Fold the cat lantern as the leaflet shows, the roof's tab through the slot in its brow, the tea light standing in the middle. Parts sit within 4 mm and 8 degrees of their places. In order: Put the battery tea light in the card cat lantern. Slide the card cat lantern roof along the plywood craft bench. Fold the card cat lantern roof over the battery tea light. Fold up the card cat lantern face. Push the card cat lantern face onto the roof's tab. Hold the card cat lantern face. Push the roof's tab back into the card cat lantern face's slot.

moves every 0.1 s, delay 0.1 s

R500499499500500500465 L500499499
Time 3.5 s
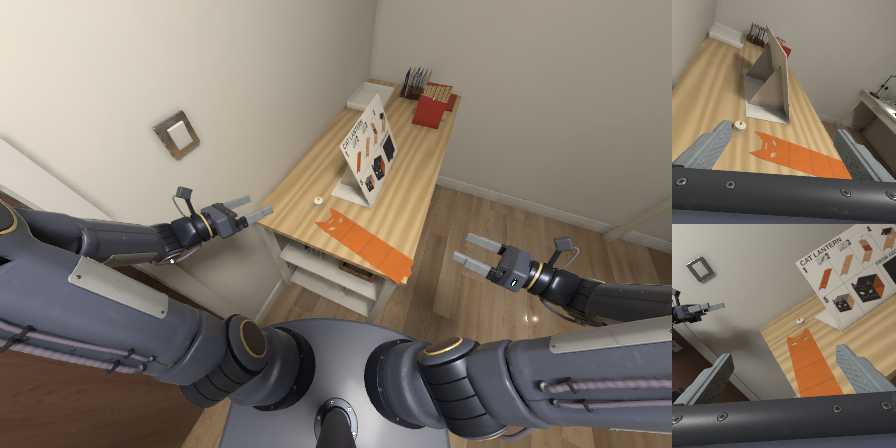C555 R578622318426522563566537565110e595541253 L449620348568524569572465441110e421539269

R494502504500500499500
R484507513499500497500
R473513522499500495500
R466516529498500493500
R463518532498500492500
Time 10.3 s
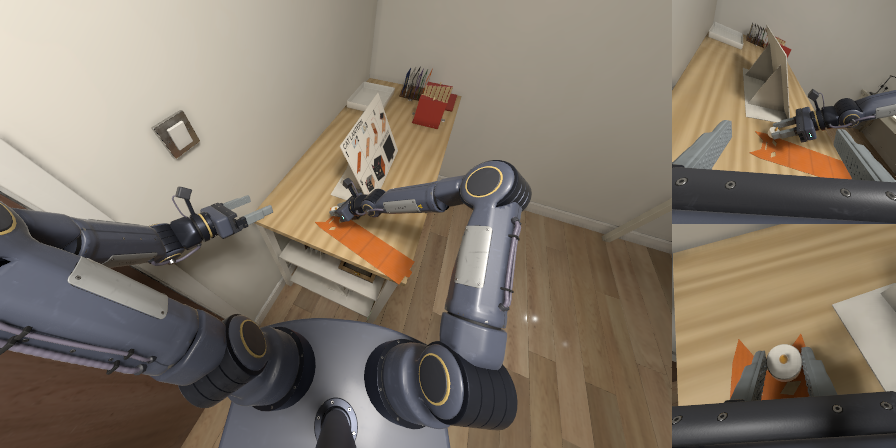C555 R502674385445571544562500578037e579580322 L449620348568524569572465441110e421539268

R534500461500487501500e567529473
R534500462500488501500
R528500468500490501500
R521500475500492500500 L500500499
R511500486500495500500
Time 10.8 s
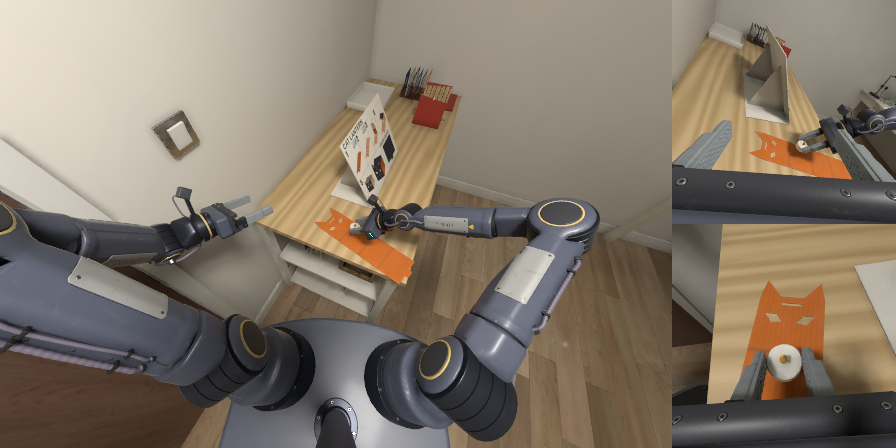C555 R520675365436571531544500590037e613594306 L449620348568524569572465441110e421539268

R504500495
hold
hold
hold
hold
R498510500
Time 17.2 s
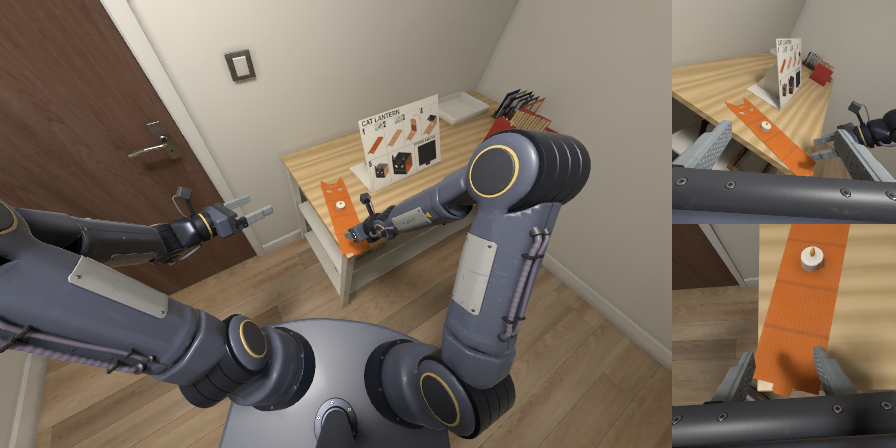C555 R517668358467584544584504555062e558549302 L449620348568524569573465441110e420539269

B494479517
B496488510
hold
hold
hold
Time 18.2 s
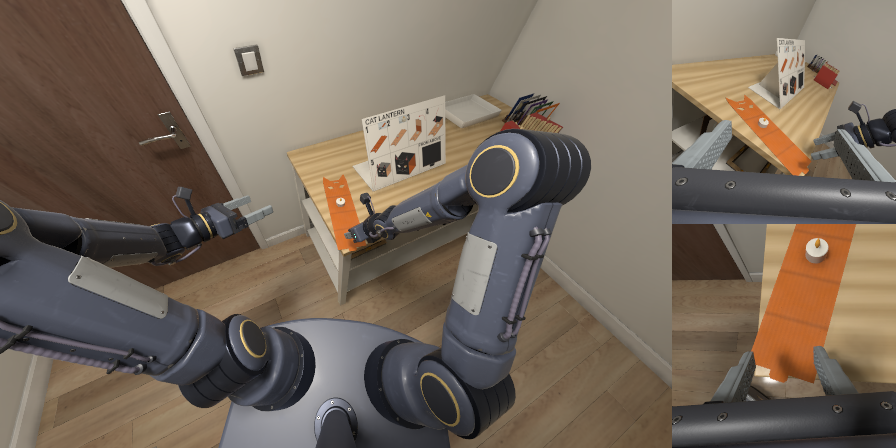C555 R517668357468584544584504555062e558549301 L449620348568524569572465441110e421539268

R500505496498507498500 L510508496509504503460
R499507495497511498500 L514512495513505504460
R499508494496513497500 L517514494516506504460
R499508494496514497500 L518515494517507504460
R499509494496514497500 L519516493518507505460
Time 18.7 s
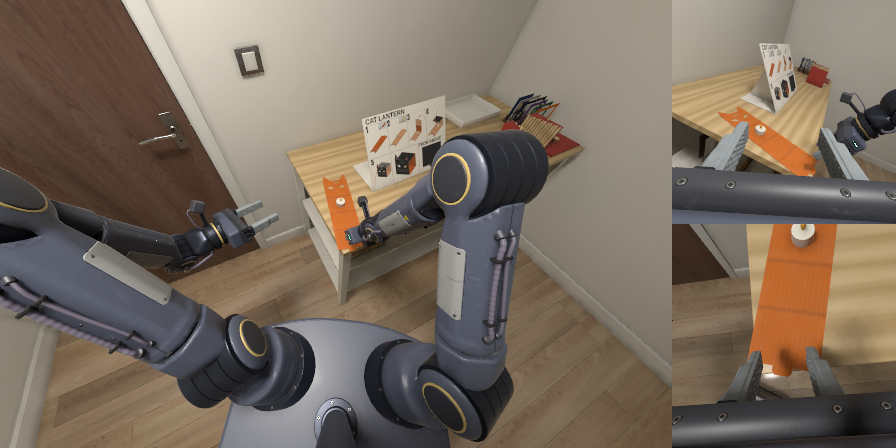C555 R517671355478587543592503540046e546549300 L456626346573514567568483429070e417543278

R500509493496514496500 L519516493517507505460
R500510494496513496500 L519515493517507505473
R500516495498508498500 L518516493517507505500
R500520497e476516507 L519516493517507505500
R501514498 L519515493517507505500
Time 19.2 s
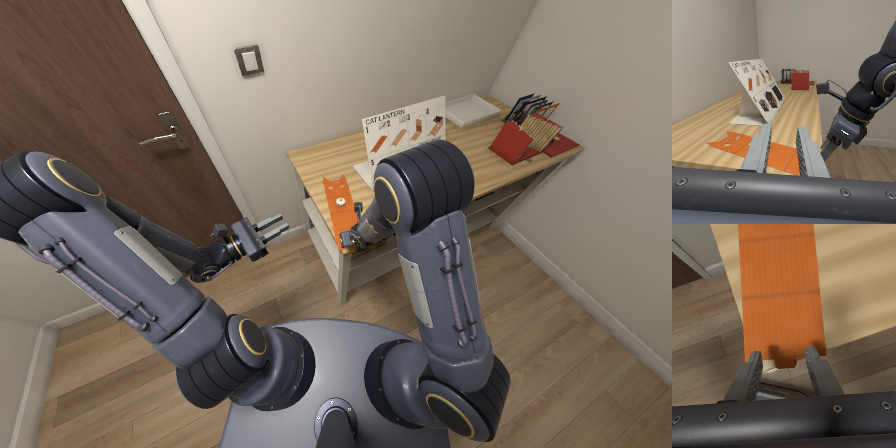C555 R517678353491591541598500520046e528552297 L466635343580501560559513420026e409556295

R500505498500500500500 L519516492518507505500
R501500499 L519517492517507505500
L519517492517507505500
L519516492517507505500
L519517492517507505500
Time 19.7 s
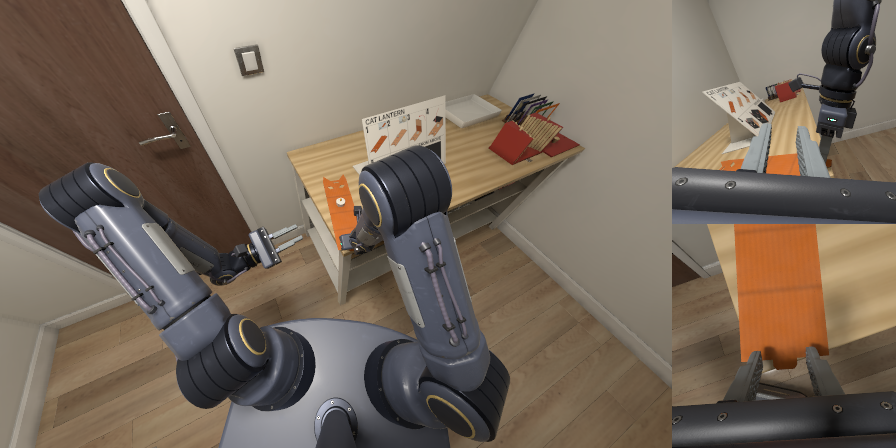C555 R517681353492591541598500520046e523555298 L475644340588491547546543423026e404572308

L519517492517507505500
L519517492517508505500
L518517492517507505500
L518517492517507505500
L518518492517507505500
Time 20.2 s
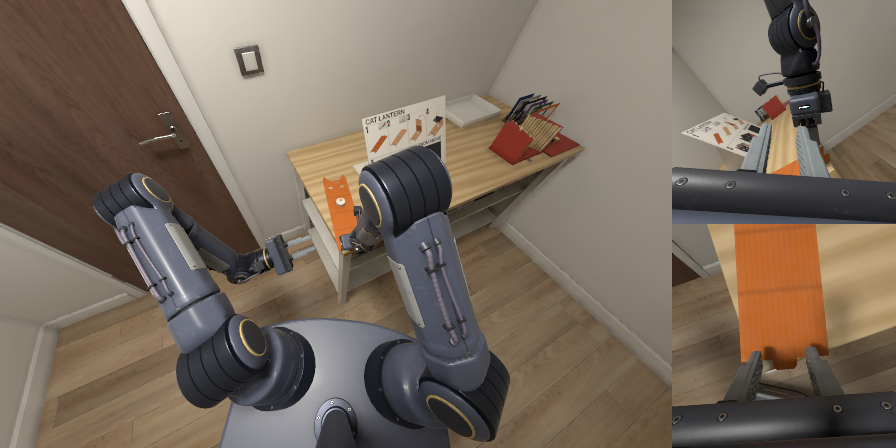C556 R517681352492591541598500520046e523555298 L485653336594487532532570436026e405586318

L518518492517507506500
L519518492517507506500
L519518492517507505500
L518518492517507505500
L517518492517507505500
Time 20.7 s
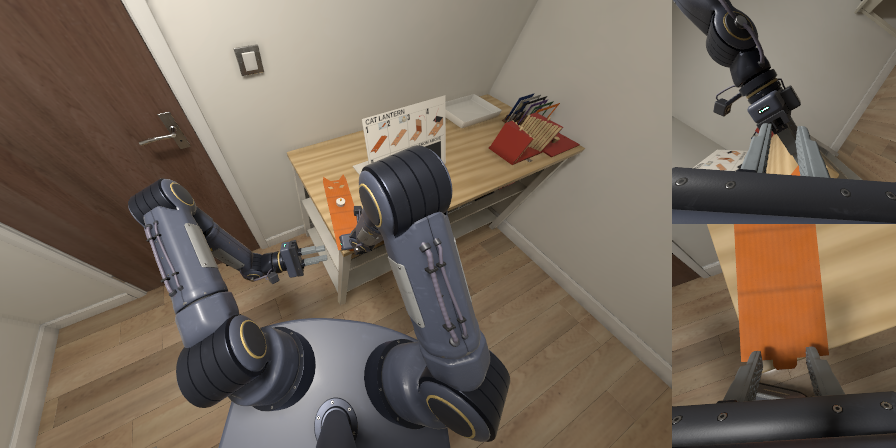C556 R517681352492591541598500520046e523555298 L495663333598488515517589458026e409596325

L517518492517507505500
L518518492517507505500
L518519492517507505500
L517519493516506505500e517510510
L514516494514505505500e515506508
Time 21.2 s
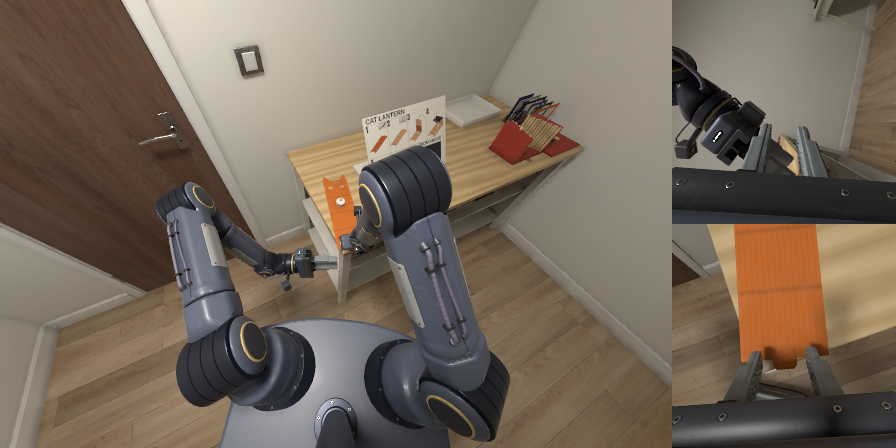C556 R517681352492591541598500520046e523555298 L504674329600495500505599487026e415603330

L511511495511504504500
L507506496506503502500
hold
hold
hold
hold
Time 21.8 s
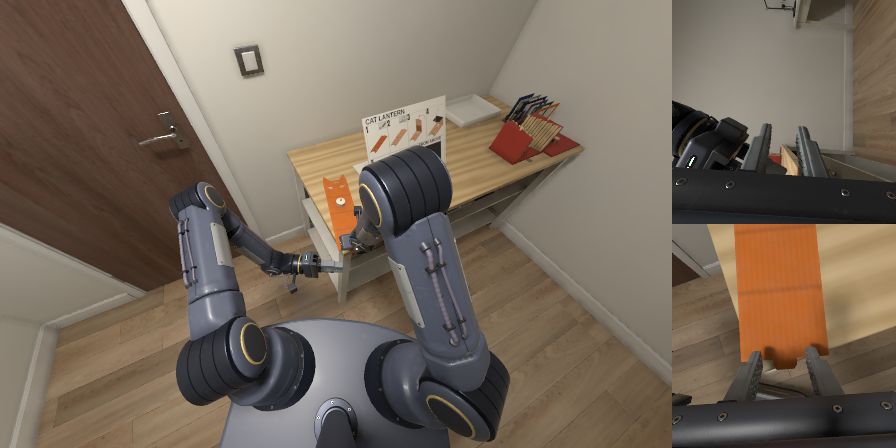C556 R517681352492591541598500520046e523555298 L508678327600500494500600500026e420606333

hold
hold
L501499499
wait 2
R500508500
R500515500
R500515499
R500510499e489510504
R500505499e493506502
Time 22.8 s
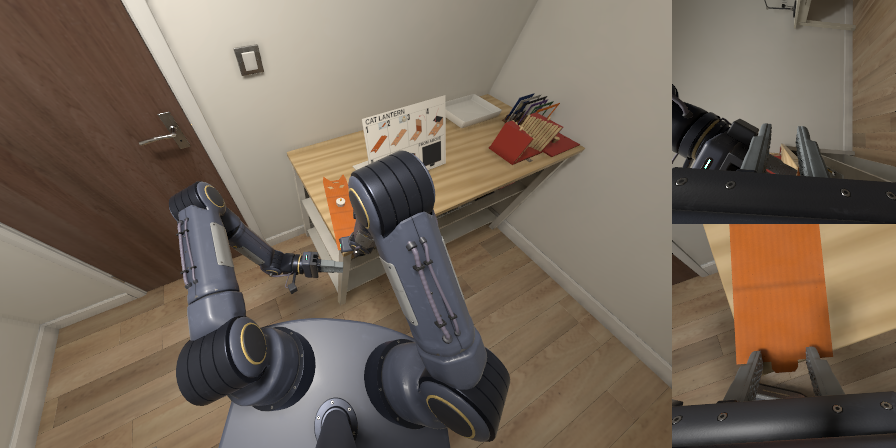C556 R517685353492591541598500520046e520559300 L508678327600500494500600500026e420605333

Re498503501
R501502499500500500479
L500499499
hold
hold
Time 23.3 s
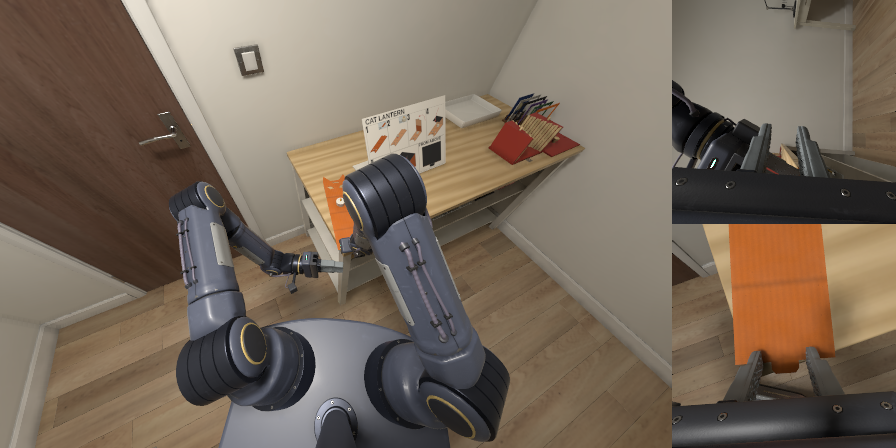C555 R516686353491590542598501520045e518560301 L508678328600500494500600500026e420605333

hold
hold
hold
hold
R503500496
R504498492e494499495
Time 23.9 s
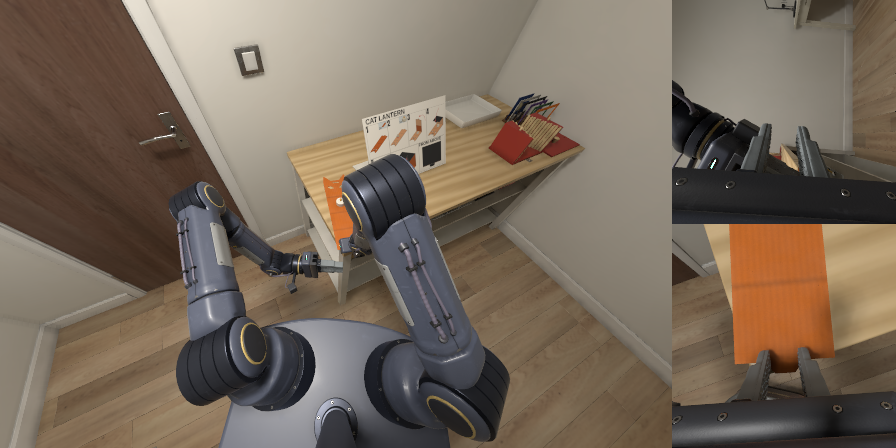C555 R516686353491590542598500520029e518560300 L508678328600500494500600500026e420605333

R506498486e490499492
R509499482e489499491
R513499476
R516499471
R517500468
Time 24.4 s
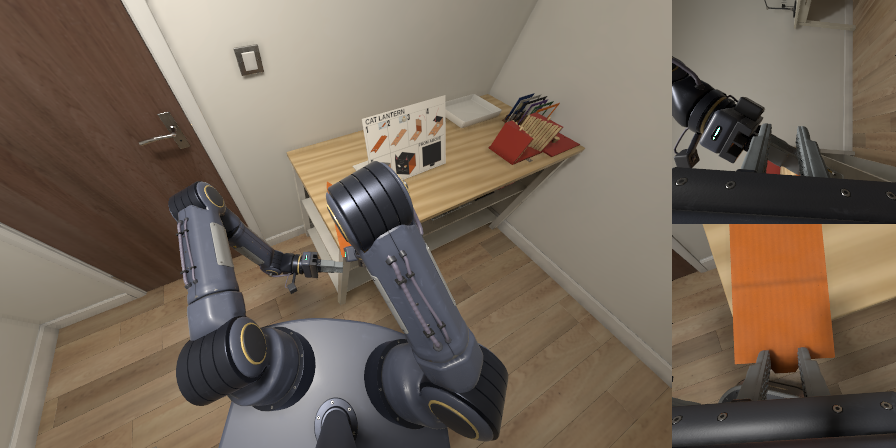C556 R521686343491591542598500520029e513560296 L508678327600500494500600500026e420605333

R517500467
R517500468
R516500470500499500500
R514500474
R511499478
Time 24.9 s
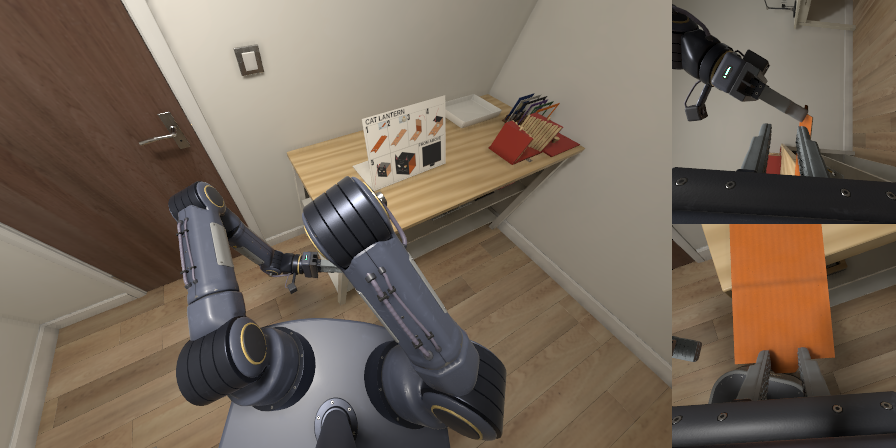C555 R530686326491590542598500521029e505562290 L508678327600500494500600500026e420605333

R508500485
R506500490500500500517
R504500494
hold
hold
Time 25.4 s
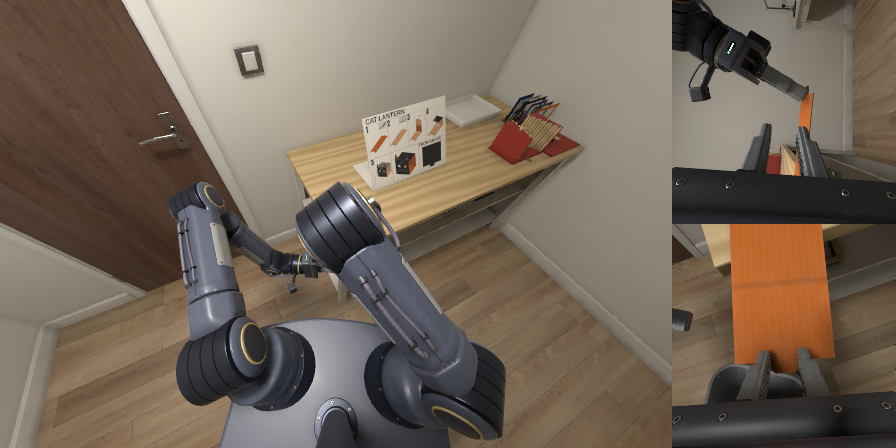C555 R533686322491591542598500521029e503563290 L508678327600500494500600500026e420605333

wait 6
R501500499
hold
hold
hold
R499489504
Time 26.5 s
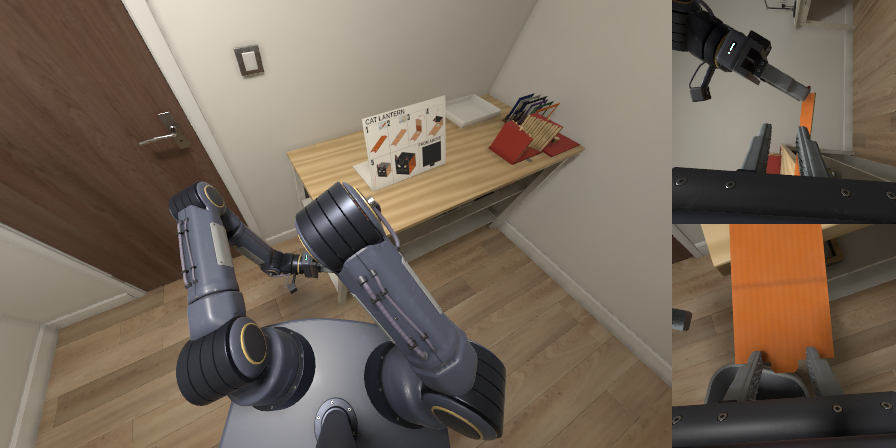C555 R533686322491591542598500521046e503563290 L508678327600500494500600500026e420605333

R498479511500500500540
R496475520501500501540
R495478529502500501540
R494485539503500500540
R493492545504500500540
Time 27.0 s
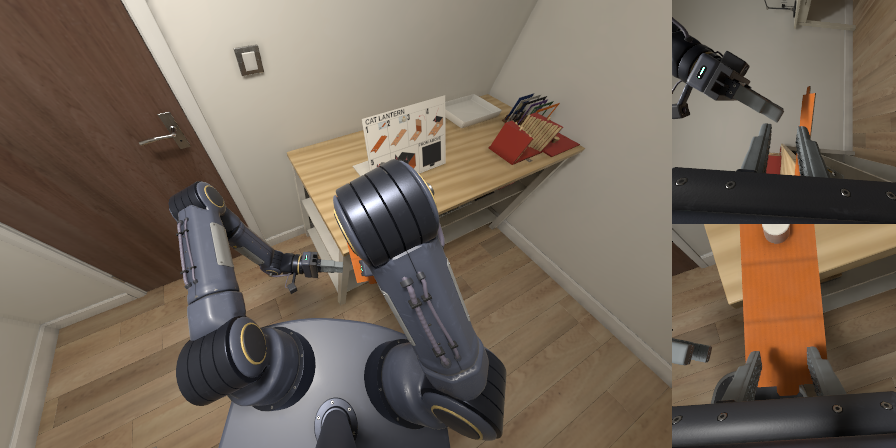C555 R531676332490590543598500521056e515551286 L508678328600500494500600500026e420605333

R491495547504500501537
R491495546504501501500
R491495547504501501500
R491496545504500501500
R493496537504500501500
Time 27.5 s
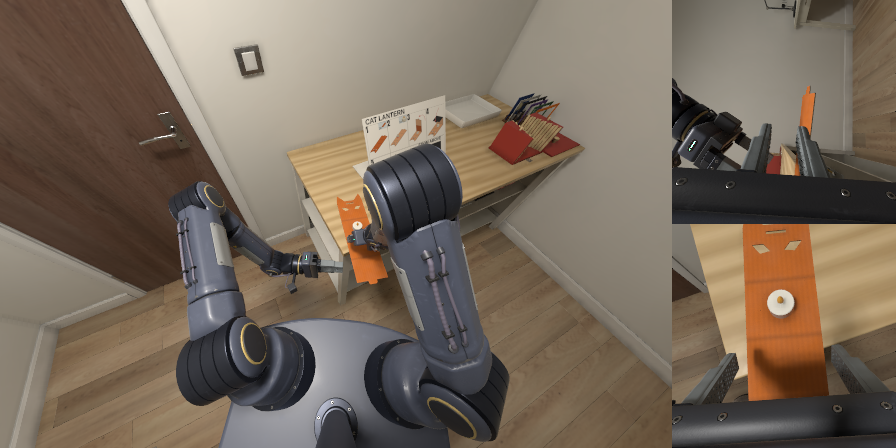C556 R526674358490587549598500520100e524552295 L508678327600500494500600500026e420605333

R495496530503500501500
R497497516
hold
R500499499
hold
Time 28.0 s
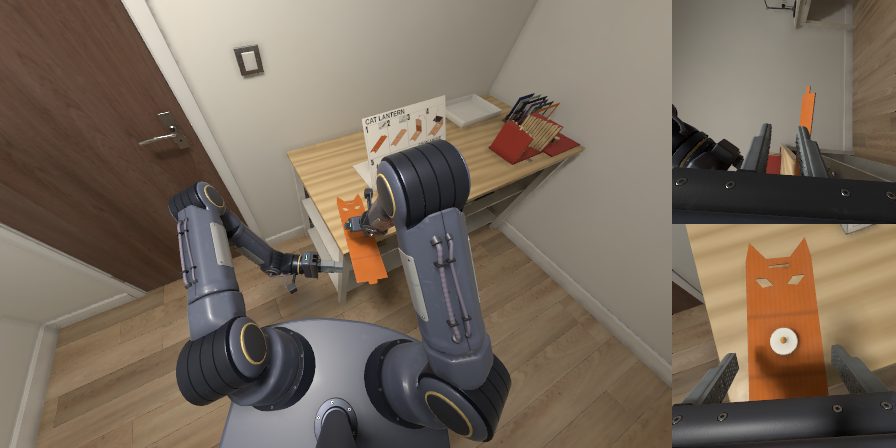C556 R523673368489585552598500520100e529554300 L508678327600500494500600500026e420605333

R500500501500500500510
R498502512499500500500
R495504525498500500500 L502501499
R493505539497500499500 L507507499
R491505548497500499500e552528537 L513513499
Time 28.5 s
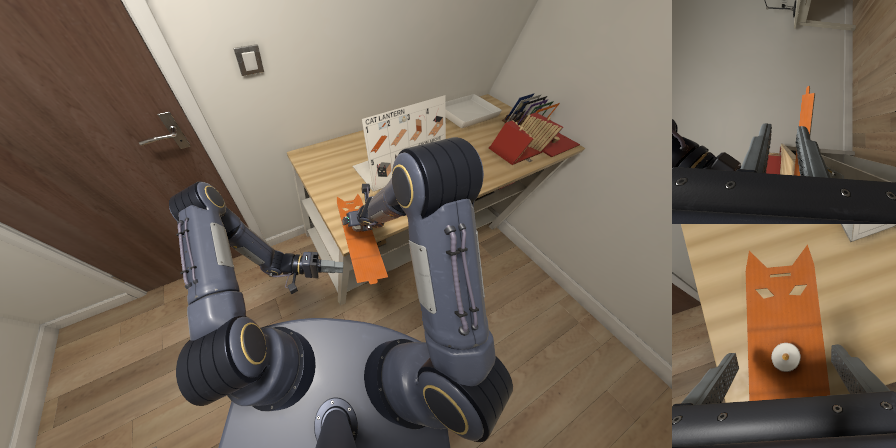C555 R521674376490586550598500520100e535556305 L508678327600500494500600500026e420606333

R491505552497500499500e542537535 L519518499
R490505552496500499500e529544533 L523519499501499500500
R489505552496500500500e516548530 L525513499
R490505550496500500500e504550526 L524506500
R491505541497500500500e495545520 L519502500
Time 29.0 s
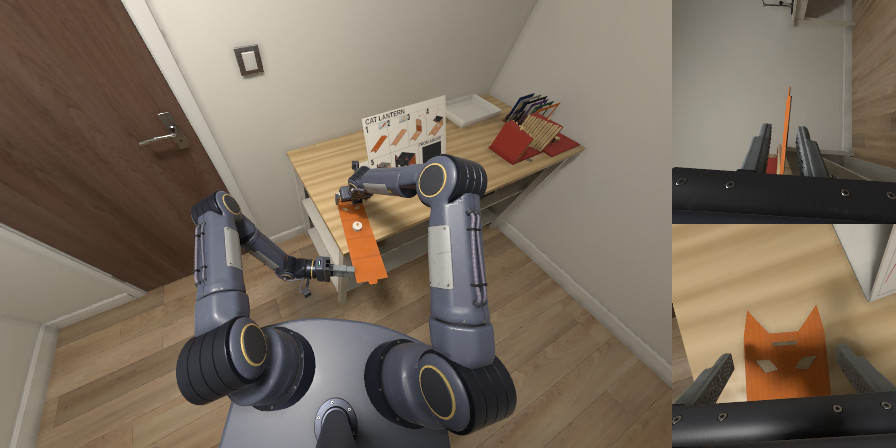C556 R516678404491590543598500520110e554576323 L519687327600500495500600500026e426616336

R493504533498500500500 L515501500500500501500
R496501519 L509499499
hold
hold
L500500499500500500474
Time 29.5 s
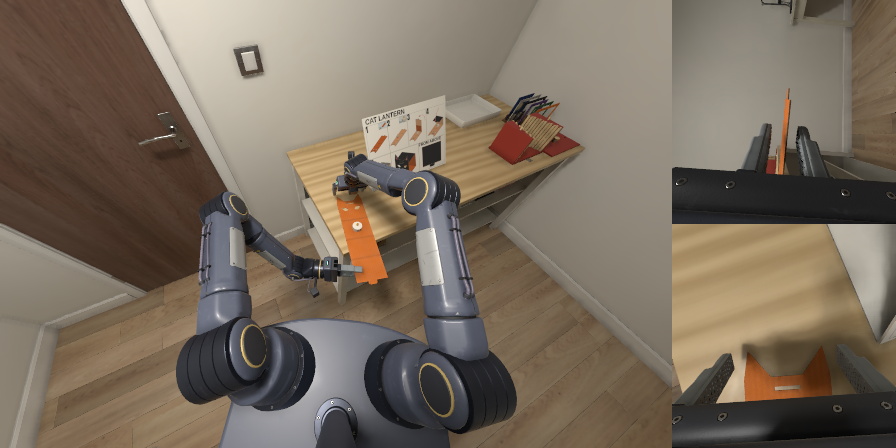C556 R513679415492591540598500520110e551591329 L524687327600500495500600500026e429618337

R500500499500500500500
hold
R500499499
hold
hold
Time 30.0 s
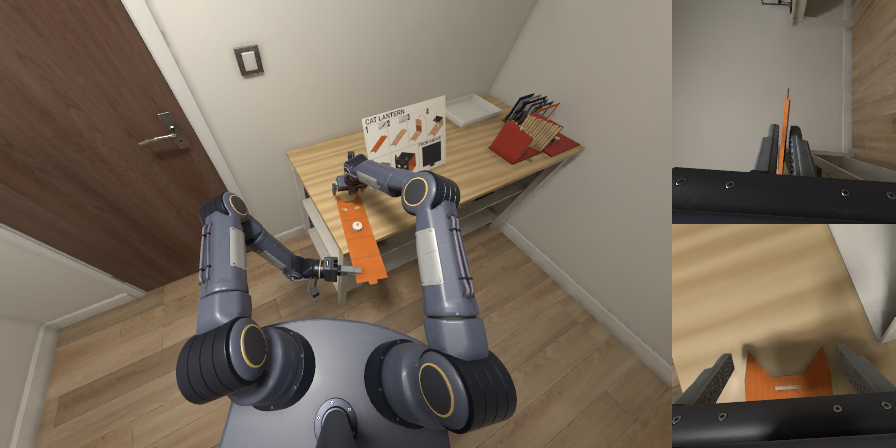C556 R513679416492591540598500520110e551592329 L524687328600500495500600500004e429618337

L500500499502500500500
L500504500508500502500
L500507500514500503500
L500506500513500502500
L501505499509500502500
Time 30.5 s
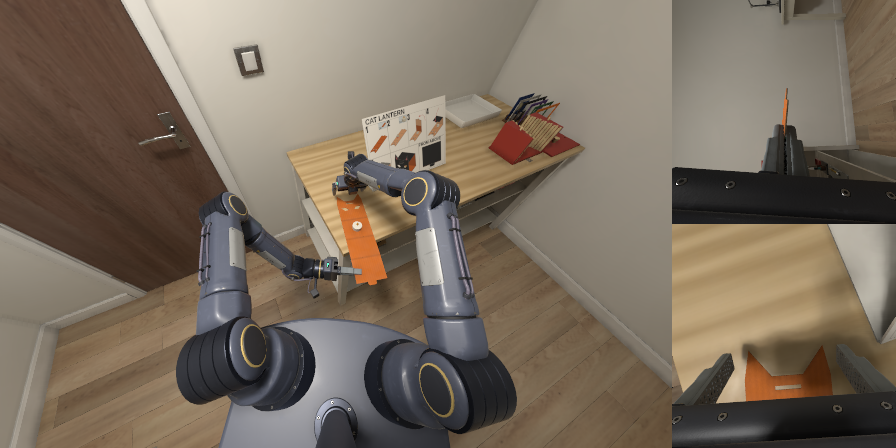C556 R513679416492591540598500520110e551591329 L524689328600504495497599513001e429618337

L501502500505500501500
L500501500
L500500499501500500500
hold
hold
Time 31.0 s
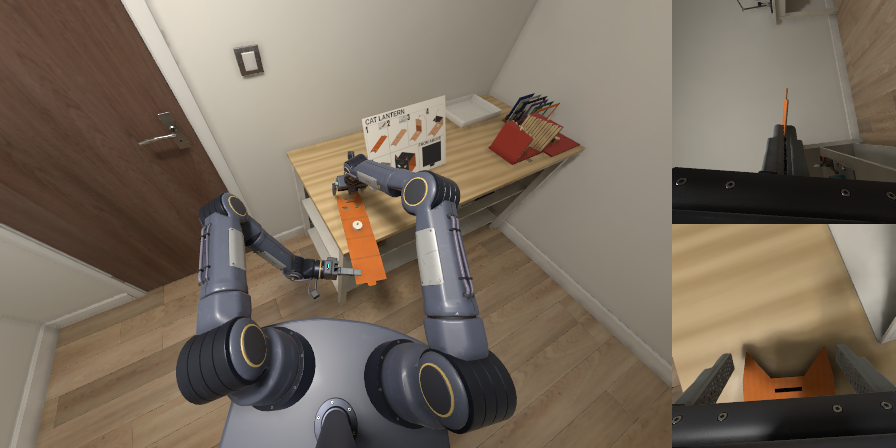C556 R513679416492591540598500520110e551591329 L524690328600505495496598520001e429619337

hold
R501507499
R501514499
R501514500
R501509500
R500505499
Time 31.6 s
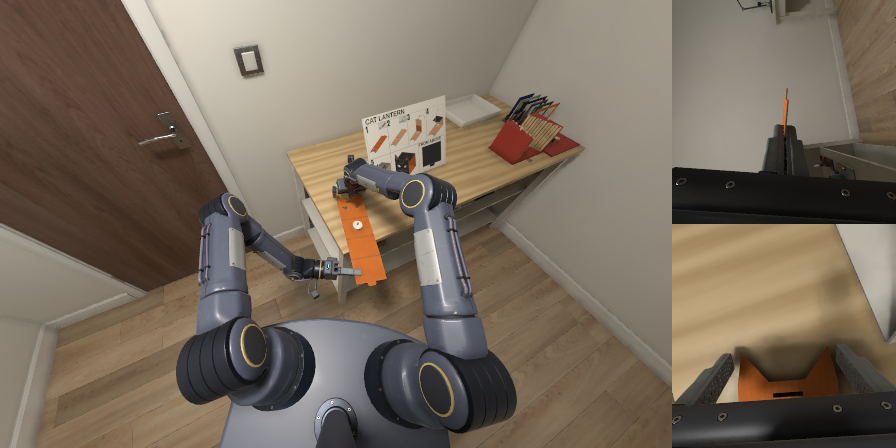C556 R513684416492591540598500520110e551595330 L524690328600505495496598520001e428619337

R501501499500500500500
hold
R501499499500500500497
R500499499
hold
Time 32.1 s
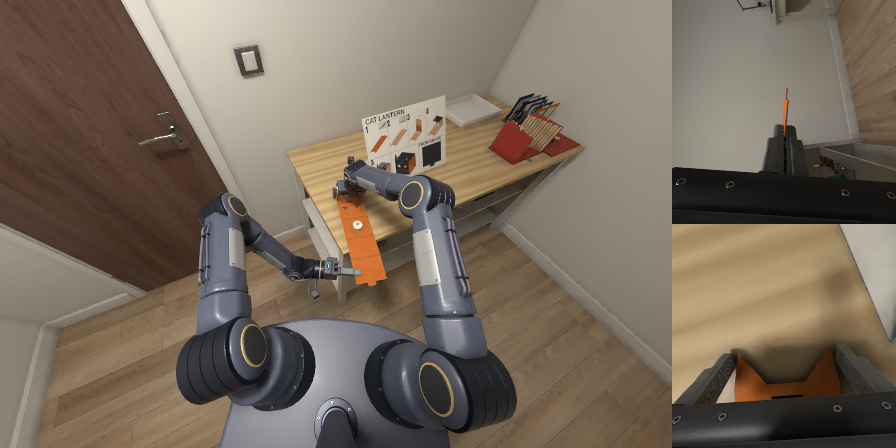C556 R513685416492591540598500520110e551596330 L524690328600505495496598520001e428619337

R500499499500500500497
hold
R500499499500500500497
hold
R500499499500500500497
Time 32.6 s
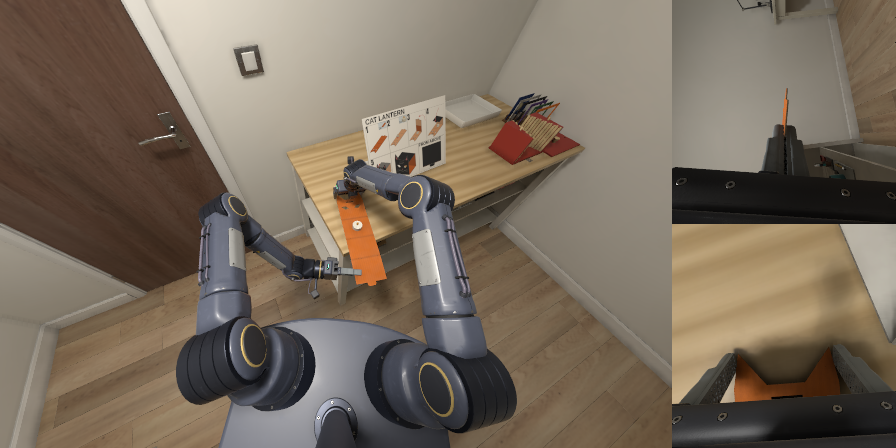C556 R513685416492591540598500520103e551596330 L524690328600505495496598520001e428619337

hold
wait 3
R501500498 L500498499497500500500
R501501499 L500495499493500499500
L501492499488500498500
L501490499484500497500
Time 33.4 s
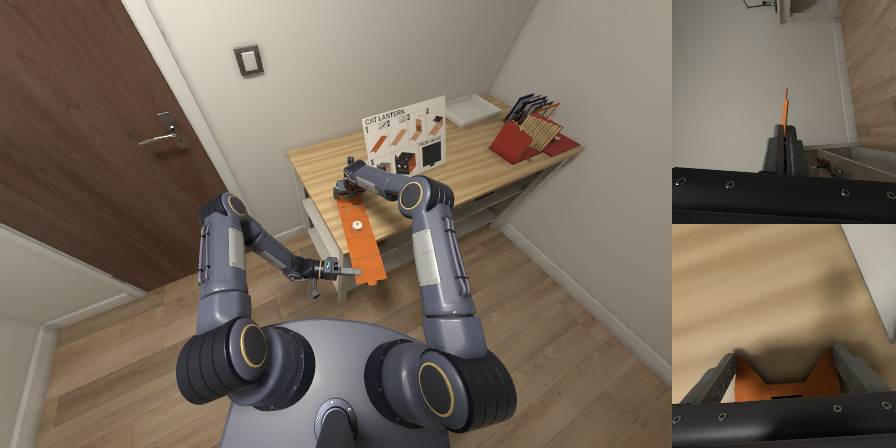C556 R513686416492591540598500520103e551596330 L524689328600503495498599510001e429618337

L500487499485500497500
L500485500486500497500
L500481502485500497500
L499478504482500496500e503486501
L499477506482500496500e501487500
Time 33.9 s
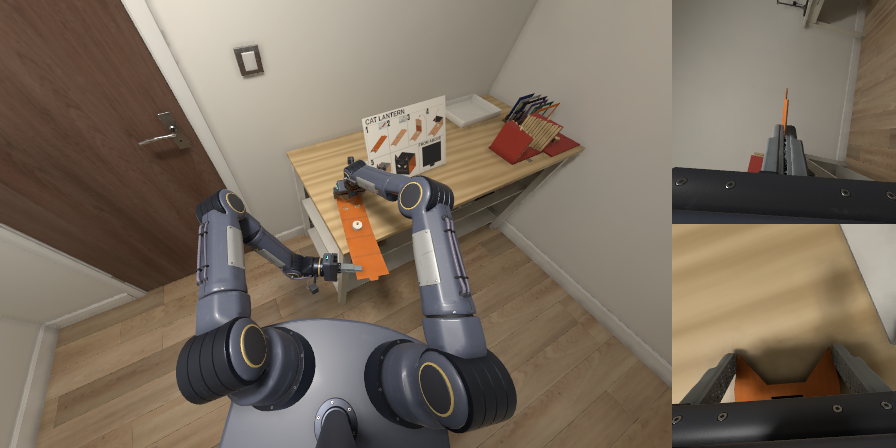C556 R513686416492591540598500520103e551596330 L524681328600496495503599483001e428616337

L499477508481500496500e498488499
L498477510481500496500e499487499
L498478511481500496500
L498480512481500496500
L498480513481500496500
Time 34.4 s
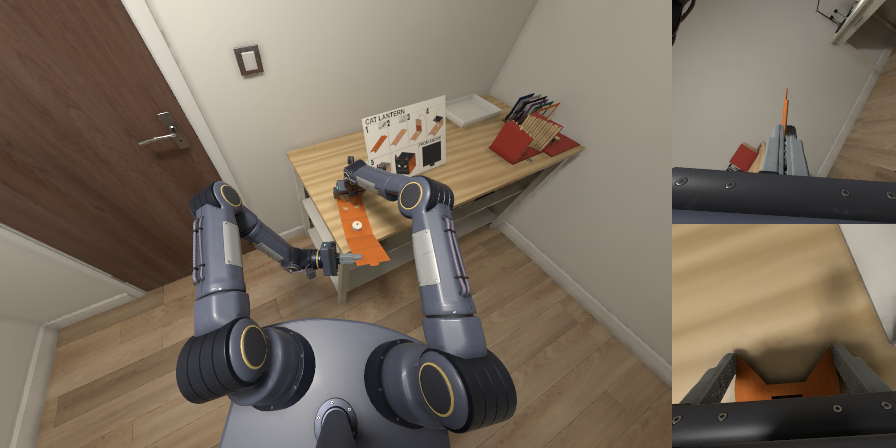C556 R513685416492591540598500520103e551596331 L523669333599487498510586450001e428608336

L498481515481499496500
L497483515481499496500
L497484517481500496500
L496485518481500496500
L496486519481500496500
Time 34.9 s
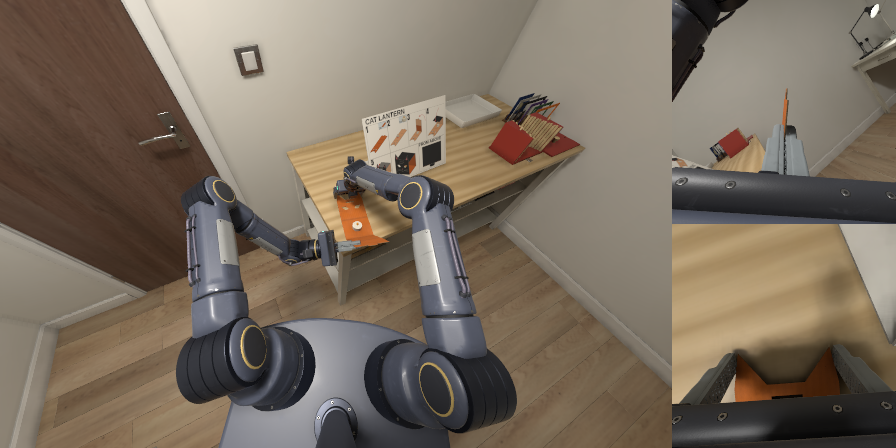C556 R513685416492591540598500520103e551596331 L521660341598480504516561423001e427603335

L496488519481499496500
L496489521481499496500
L496491521481500496500
L497493519481500496500
L497495517481499496500
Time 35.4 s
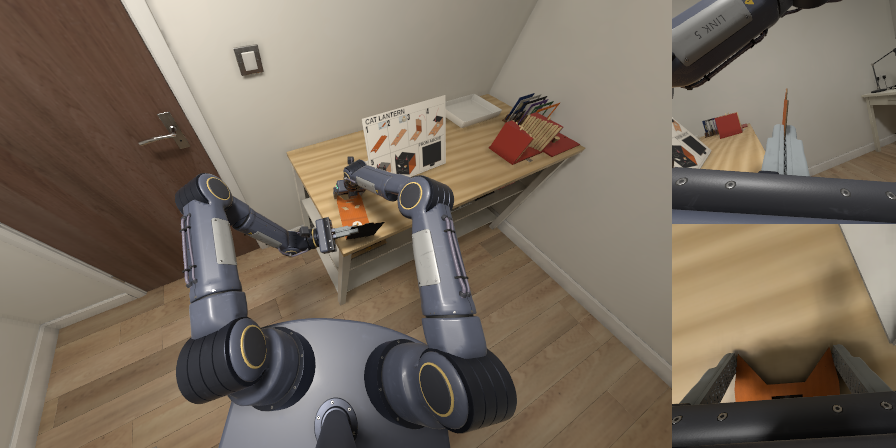C556 R513686416492591540598500520103e551596330 L519654352596475512519528406001e426600334

L497497515481499496500
L497498514481500496500
L498499513481500496500
L498500512480499496500
L498501510480499496500e502500501
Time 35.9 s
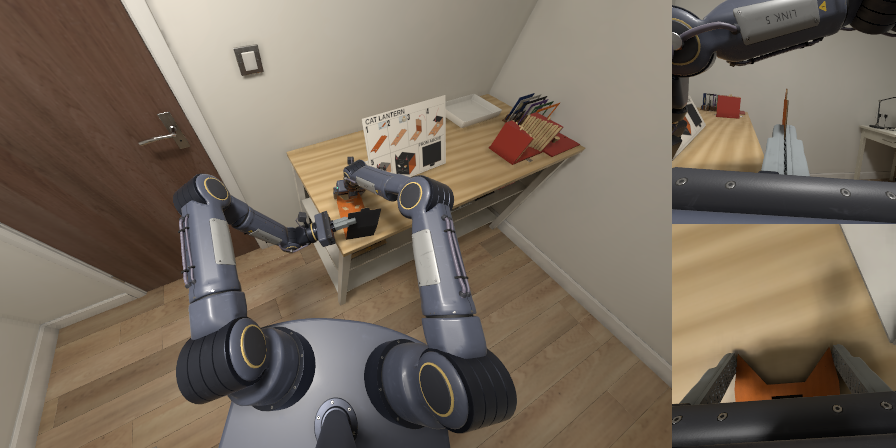C556 R513686416492591540598500520103e551596330 L517653361594474523520488403001e424601334

L499502508481500496500e502500501
L499503507481500496500
L499503507481499496500
L499504507481499496500
L499505507481500496500
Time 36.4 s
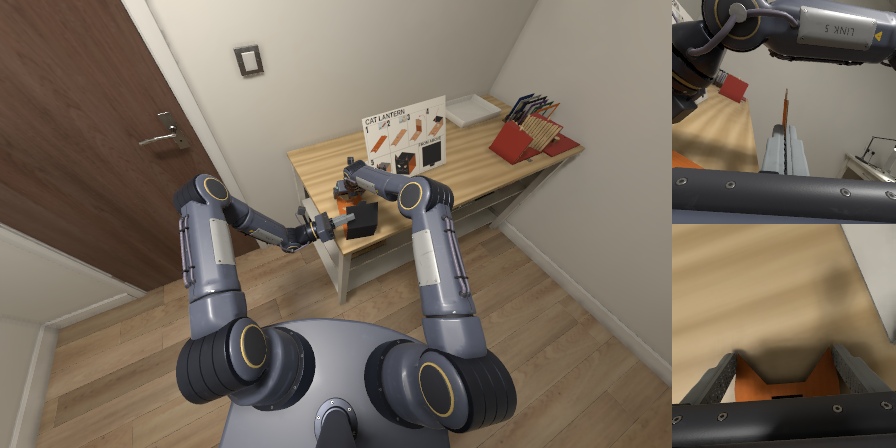C556 R513686416492591540598499520103e551596331 L516654365592477531518457412001e425601334

R501499498500500501500 L499505506481500496500
L499506506481499497500
L498506506481499496500
R500499499 L498507505480499496500
L499507504481499496500
